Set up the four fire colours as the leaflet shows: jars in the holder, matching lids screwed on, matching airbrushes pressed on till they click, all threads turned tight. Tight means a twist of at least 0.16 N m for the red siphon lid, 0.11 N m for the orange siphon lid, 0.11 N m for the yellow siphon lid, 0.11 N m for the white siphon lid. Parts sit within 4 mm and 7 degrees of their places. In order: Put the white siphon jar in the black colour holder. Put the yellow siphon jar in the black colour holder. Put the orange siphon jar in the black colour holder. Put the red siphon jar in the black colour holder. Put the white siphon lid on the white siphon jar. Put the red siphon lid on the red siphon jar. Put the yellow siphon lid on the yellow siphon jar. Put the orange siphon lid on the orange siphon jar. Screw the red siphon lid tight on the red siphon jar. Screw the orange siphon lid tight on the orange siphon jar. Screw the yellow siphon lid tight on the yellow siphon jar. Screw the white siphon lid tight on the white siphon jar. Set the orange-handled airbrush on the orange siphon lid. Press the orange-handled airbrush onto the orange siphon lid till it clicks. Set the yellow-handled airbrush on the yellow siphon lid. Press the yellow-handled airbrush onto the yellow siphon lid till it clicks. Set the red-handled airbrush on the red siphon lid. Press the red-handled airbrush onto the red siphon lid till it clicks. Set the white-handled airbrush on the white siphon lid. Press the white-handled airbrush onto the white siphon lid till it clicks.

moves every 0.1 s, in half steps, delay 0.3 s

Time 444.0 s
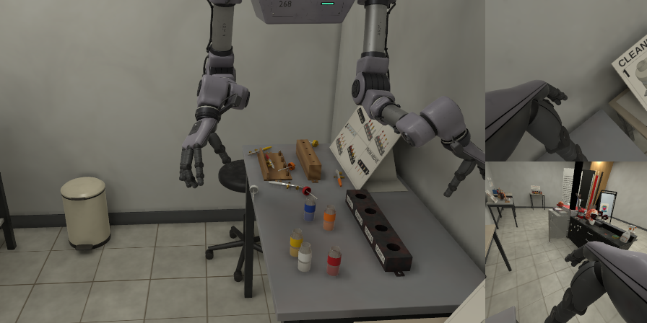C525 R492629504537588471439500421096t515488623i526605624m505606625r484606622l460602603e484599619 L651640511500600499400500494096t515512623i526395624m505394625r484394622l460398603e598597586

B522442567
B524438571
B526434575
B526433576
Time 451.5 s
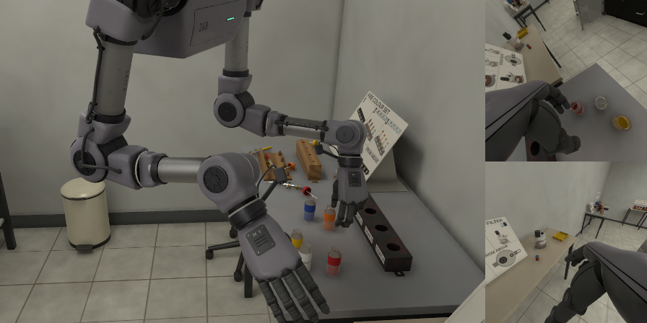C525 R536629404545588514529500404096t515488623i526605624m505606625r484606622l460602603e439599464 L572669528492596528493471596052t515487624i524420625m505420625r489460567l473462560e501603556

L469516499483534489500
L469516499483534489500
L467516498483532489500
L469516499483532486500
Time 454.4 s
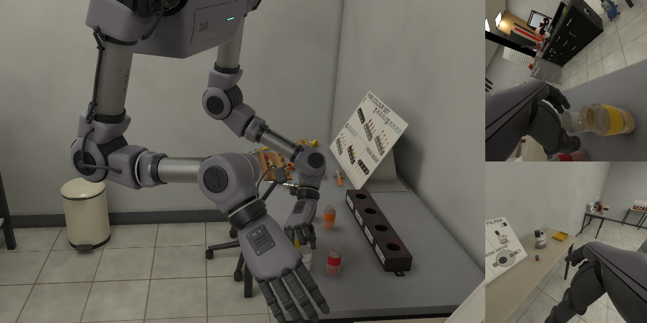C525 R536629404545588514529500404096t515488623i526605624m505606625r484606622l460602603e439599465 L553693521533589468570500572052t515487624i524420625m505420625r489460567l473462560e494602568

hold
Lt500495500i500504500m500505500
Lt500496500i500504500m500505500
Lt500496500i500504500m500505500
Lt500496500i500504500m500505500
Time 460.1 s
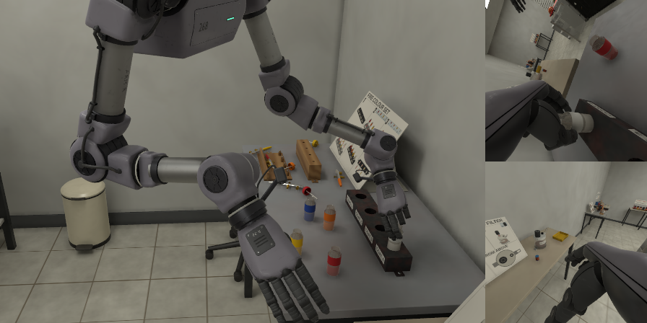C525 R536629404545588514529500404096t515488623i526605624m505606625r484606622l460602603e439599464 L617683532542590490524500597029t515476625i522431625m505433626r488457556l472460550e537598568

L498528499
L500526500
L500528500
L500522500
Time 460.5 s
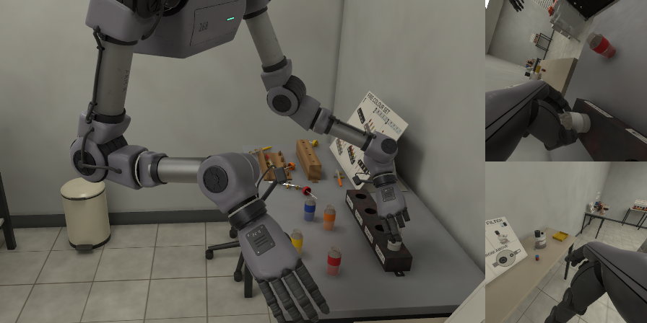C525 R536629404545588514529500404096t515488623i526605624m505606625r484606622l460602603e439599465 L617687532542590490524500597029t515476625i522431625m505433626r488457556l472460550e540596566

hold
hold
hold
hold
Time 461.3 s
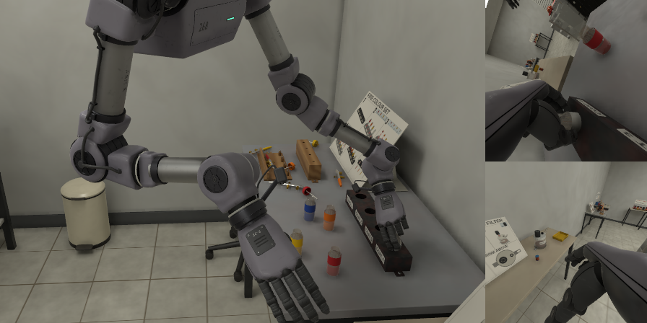C525 R536629404545588514529500404096t515488623i526605624m505606625r484606622l460602603e439599464 L617692532542590490524500597029t515476625i522431625m505433625r488457556l472460550e544595564

Lt500501500i500498500m500499500
Li500498500m500499500
Lt500505500i501494500m500494500
Lt501507500i501490500m500491500r500502505l500501504
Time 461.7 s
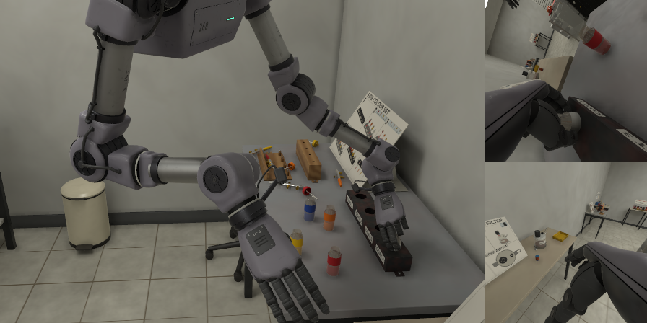C525 R536629404545588514529500404096t515488623i526605624m505606625r484606622l460602603e439599464 L617692532542590490524500597032t514478625i523430625m505431626r488457556l472460550e544595564

Lt501507500i501488500m500491500r500501505l500501505
Li501489500r500501505l500501505
Lr500501505l500501504
Lr500501505l500501504
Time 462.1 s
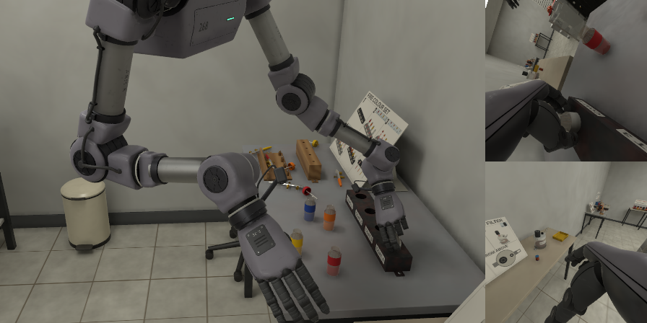C525 R536629404545588514529500404096t515488623i526605624m505606625r484606622l460602603e439599464 L617692532542590490524500597044t515483625i523423625m505424626r488459558l472460552e544595564

Ll500501503
Li500499500l500501502
Li500501500
hold
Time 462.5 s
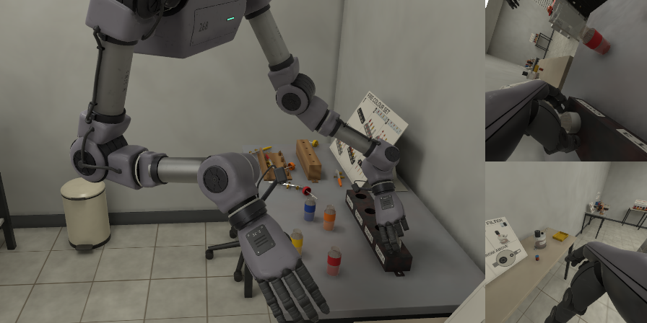C525 R536629404545588514529500404096t515488623i526605624m505606625r484606622l460602603e439599464 L617692532542590490524500597053t515486625i524415625m505421626r489460565l473462558e544595564

Li500502501
L497490501i500503501
L495470502i500504501
L484454505500502500500i500502500m500499500
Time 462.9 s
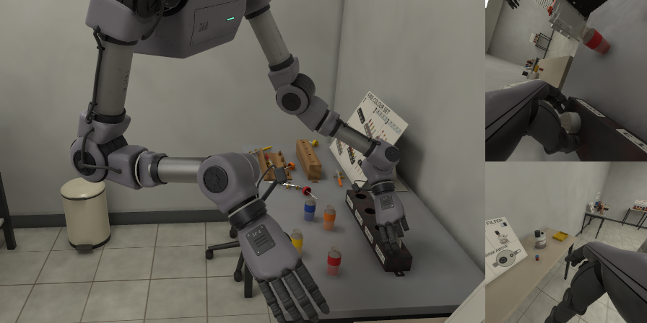C525 R536629404545588514529500404096t515488623i526605624m505606625r484606622l460602603e439599464 L617692532542590490524500597053t515486625i524416625m505421626r489460566l473462559e544595564

L469446506498504499500
L448456508498508499500
L423476513500516500500
L404494514500520500500i500501500
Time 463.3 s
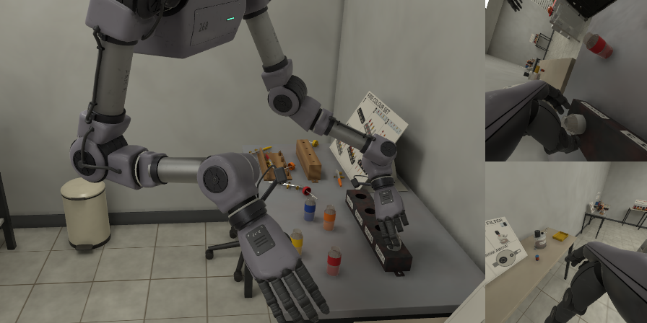C525 R536629404545588514530500404096t515488623i526605624m505606625r484606622l460602603e439599464 L614685532542590489525500597051t515486625i524419626m505420626r489460566l473462559e533598570

L397502515498522499500
L398504516498522499500
L398502516498524499500
L399502514498522499500
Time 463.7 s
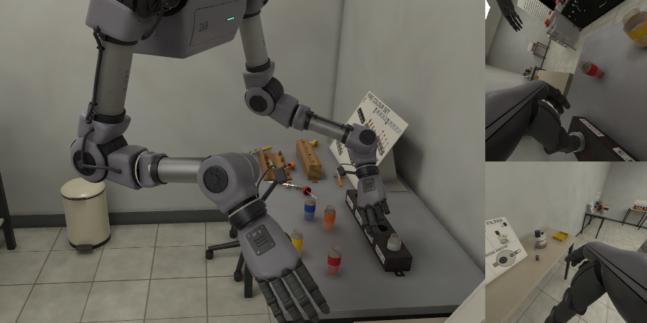C525 R536629404545588514530500404096t515488623i526605624m505606625r484606622l460602603e439599464 L598681535541590485536500593052t515486625i524419626m505420626r489460566l473462559e517600579

L398504516498522499500
L401504515500522500500
L398502516500522500500
L404502514498520499500
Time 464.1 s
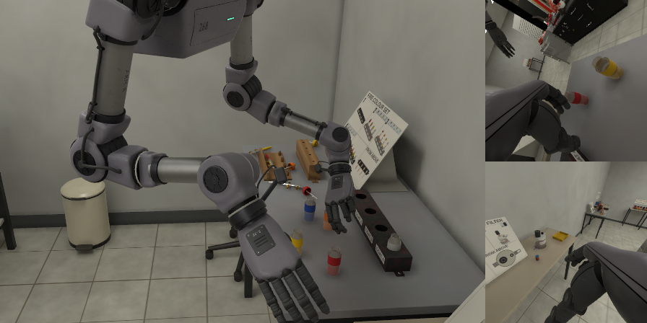C525 R536629404545588514530500404096t515488623i526605624m505606625r484606622l460602603e439599464 L576681537539590478550500586051t515486625i523420626m505420626r489460566l473462559e502599586

L406504515497520501500
L421502512499518502500
L444502506500514500500
L467500503500508500500
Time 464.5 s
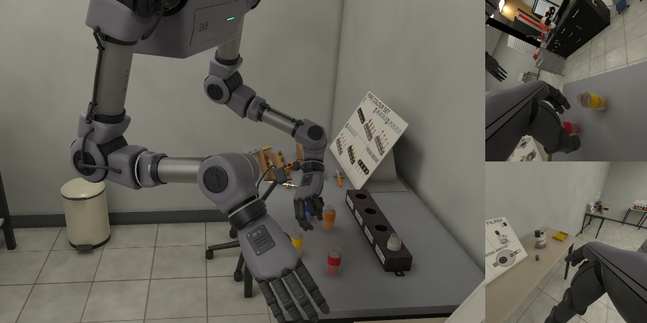C525 R536629404545588514530500404096t515488623i526605624m505606625r484606622l460602603e439599464 L555681540536589472563500578051t515486625i523420626m505420626r489460566l473462559e489595591

L483500502
hold
hold
hold
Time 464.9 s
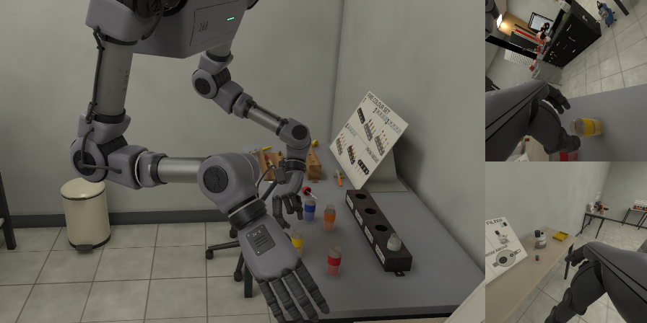C525 R536629404545588514529500404096t515488623i526605624m505606625r484606622l460602603e439599464 L544682542533589468569500572051t515486625i523420626m505420626r489460566l473462559e483593592

L507518495
L512536491
L515542485
L514536487
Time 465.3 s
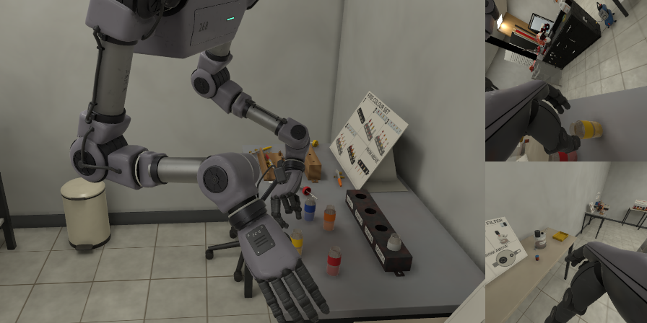C525 R536629404545588514529500404096t515488623i526605624m505606625r484606622l460602603e439599465 L544682542533589469569500572051t515486625i523420626m505420626r489460566l473462559e484594591

L513534489
L512528491
L506518494
hold
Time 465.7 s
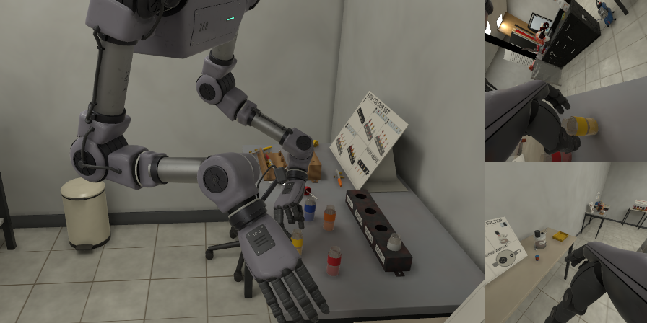C525 R536629404545588514529500404096t515488623i526605624m505606625r484606622l460602603e439599465 L547690539532589468569500572051t515486625i523420626m505420626r489460566l473462559e490597585

L500500500
Lt500498500i500502500m500502500
Lt500495500i499506500m500506500
hold
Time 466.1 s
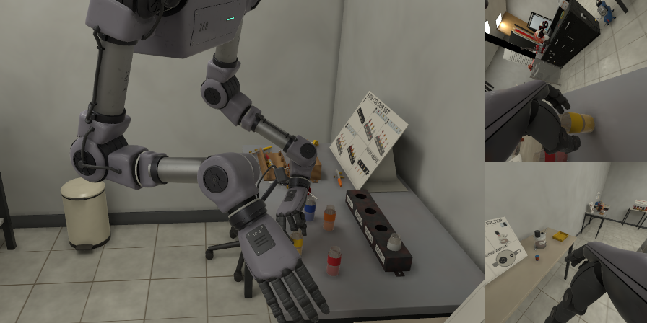C525 R536629404545588514529500404096t515488623i526605624m505606625r484606622l460602603e439599465 L548693538533589468569500572051t515486625i523420626m505420626r489460566l473462559e491598583

Lt500495500i499506500m500506500
Lt500496500i499507500m500506500
Lt500495500i499507500m500506500
Lt500495500i499507500m500506500
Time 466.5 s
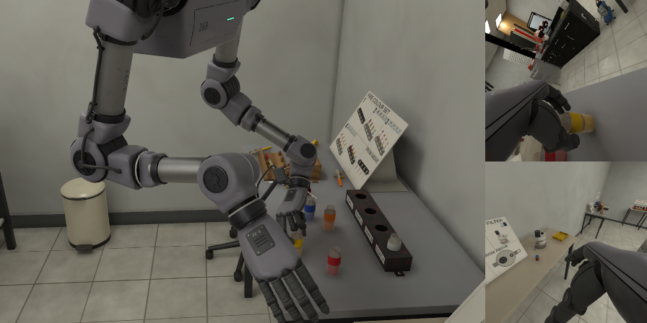C525 R536629404545588514529500404096t515488623i526605624m505606625r484606622l460602603e439599464 L548693538532589469569500572042t515482625i523425626m505425626r489460566l473462559e491598583

Lt500495500i499508500m500506500
Lt500500499i500502499m500506499
Lt500495499i500504499m500502499
Lt501489498i500505498m500502499r500500498l500500499
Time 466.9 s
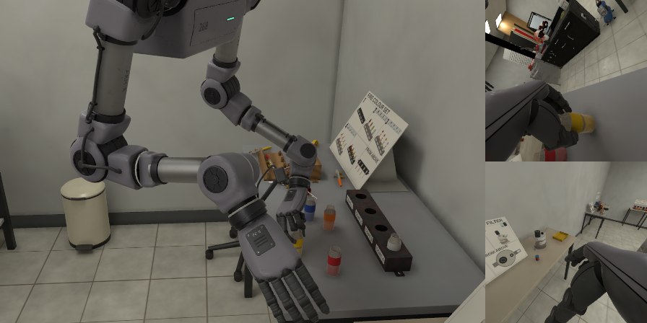C525 R536629404545588514529500404096t515488623i526605624m505606625r484606622l460602603e439599464 L548693538532589469569500572031t515478625i522432626m505432626r489460566l473462559e491598583

Lt501484497i499507498m500503498r500500497l500500497
Lm500504498
Li499508498m500505498r500500497
Lr500500497l500500498
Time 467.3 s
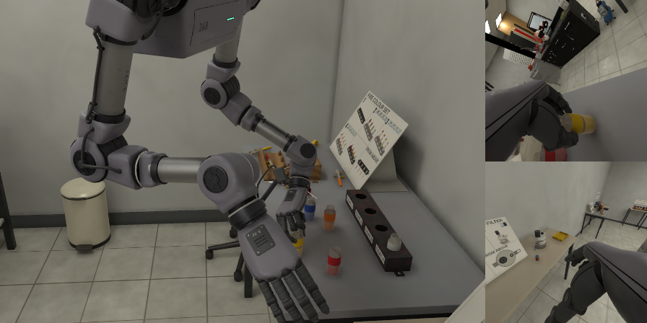C525 R536629404545588514529500404096t515488623i526605624m505606625r484606622l460602603e439599464 L548693538532589469569500572030t515478625i522433626m505434626r489460565l473462559e491598583

Lt502487497l500500498
Lr500500497l500500498
L500496500l500499498
L502478501
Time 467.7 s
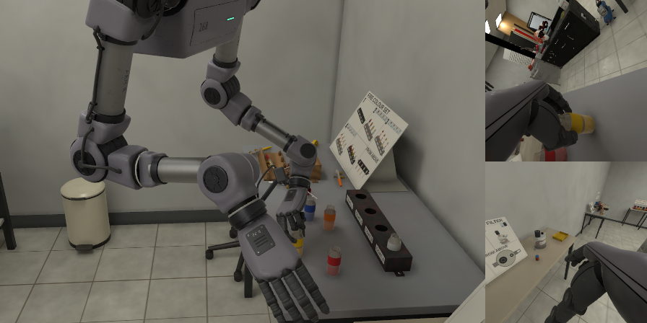C525 R536629404545588514529500404096t515488623i526605624m505606625r484606622l460602603e439599464 L548693538532589469569500572029t514477624i522433626m505433625r489460561l473462556e491598583

L508458502500498500500r500499498l500499498
L532454508500492500500
L559464516500486500500
L586472522502482501500r500499499l500499499
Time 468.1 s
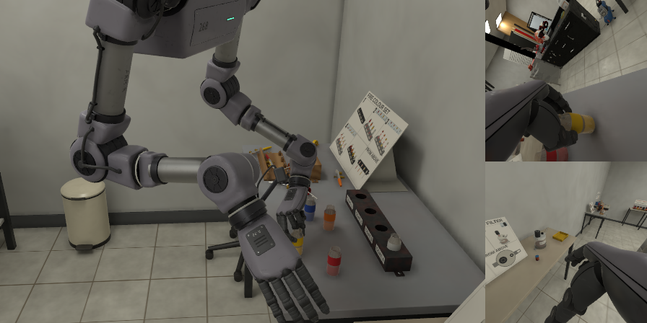C525 R536629404545588514529500404096t515488623i526605624m505606625r484606622l460602603e439599464 L549690538533589469569500572029t515477624i522433626m505433625r488460558l473462553e490597585

L594480524502480501500
L598482525501478503500
L595484526501478503500
L599482526502478501500
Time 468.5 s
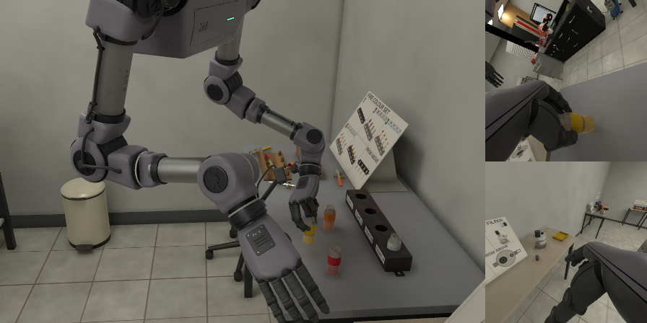C525 R536629404545588514529500404096t515488623i526605624m505606625r484606622l460602603e439599464 L562683542535590473561500579029t515477624i522433626m505433625r488458557l472461552e498597590

L598484525502478501500
L596484524502478501500
L596484524502478501500
L594482524502478501500
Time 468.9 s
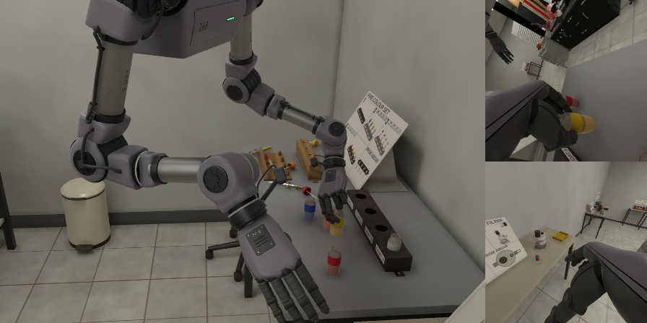C525 R536629404545588514529500404096t515488623i526605624m505606625r484606622l460602603e439599464 L583680547537591480548500588029t515477624i522433626m505433625r488458556l472460552e512596593

L591484524502478501500
L577494521503482499500
L558504515503486499500
L532520508
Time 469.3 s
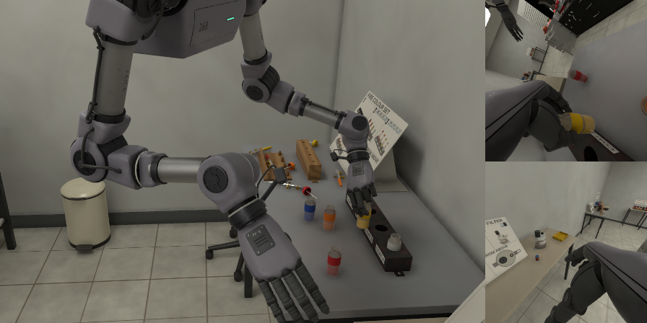C525 R536629404545588514529500404096t515488623i526605624m505606625r484606622l460602603e439599465 L603676553539591487533500594029t515477624i522433626m505433625r488458556l472460552e526595591

L514530503500496500500
L503524499
hold
hold
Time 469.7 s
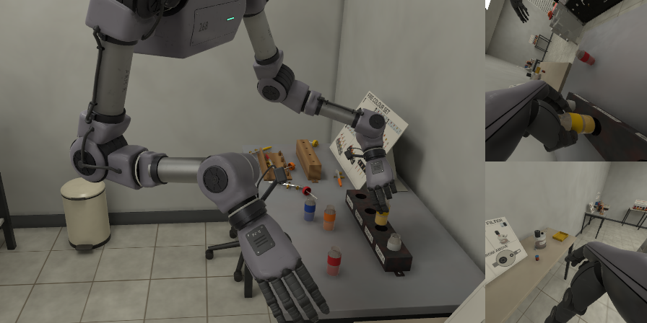C525 R536629404545588514529500404096t515488623i526605624m505606625r484606622l460602603e439599465 L614678556540591491525499597029t515477624i522433626m505434625r488458556l472460552e534594587

hold
hold
L500500504498500499500
L499502506497500496500
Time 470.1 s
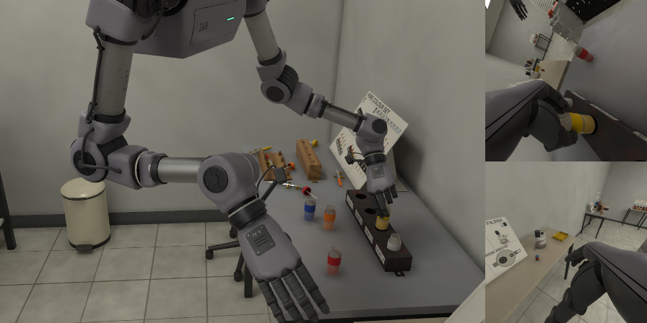C525 R536629404545588514529500404096t515488623i526605624m505606625r484606622l460602603e439599465 L614680556540591491524499597029t515477624i522433626m505434625r488458556l472460552e534594586

L499506506
L500508500498500499500
L501508498
L500508500
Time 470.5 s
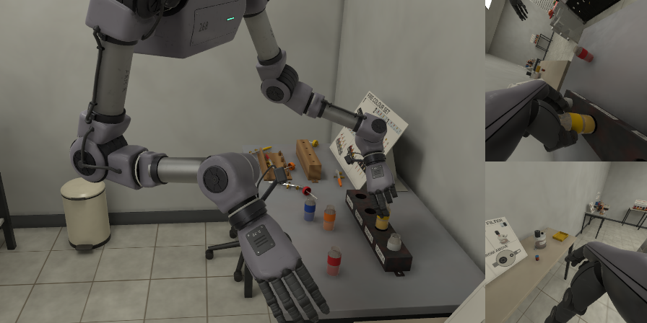C525 R536629404545588514529500404096t515488623i526605624m505606625r484606622l460602603e439599464 L614681557541591490524500597029t515477624i522433626m505434625r488458556l472460552e534594587

L500508500
L500508500
L500506500
hold
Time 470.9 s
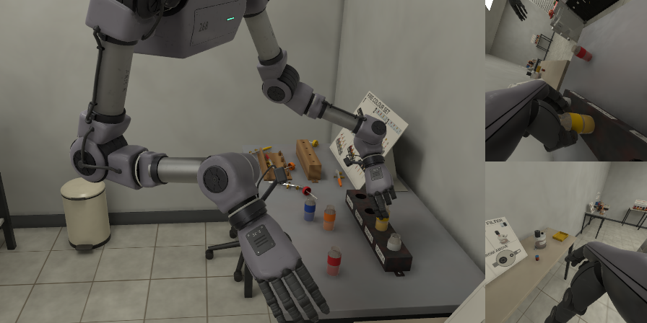C525 R536629404545588514529500404096t515488623i526605624m505606625r484606622l460602603e439599464 L614683557541591489524500597029t515477624i522433626m505434625r488458556l472460552e536594586

hold
L500512500
L500524500
L500528500
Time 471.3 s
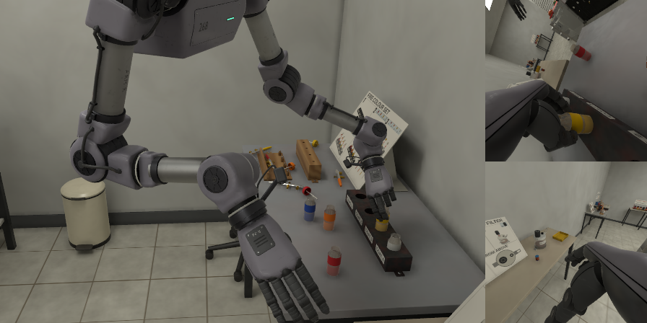C525 R536629404545588514529500404096t515488623i526605624m505606625r484606622l460602603e439599464 L614684557541591489524500597029t515477624i522433626m505433625r488458556l472460552e536594585

L500528500
L500528500
L500526500
L500516500
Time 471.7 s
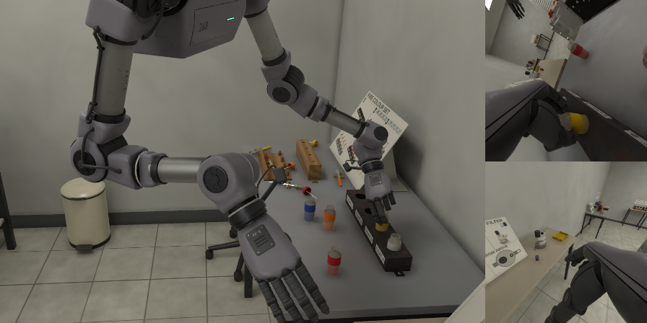C525 R536629404545588514529500404096t515488623i526605624m505606625r484606622l460602603e439599465 L614688557541590489524500597029t515477624i522433626m505434625r488458556l472460552e541593581

hold
Lt503487498r500499499l500499499
hold
Lt502490498i499506498m500503499
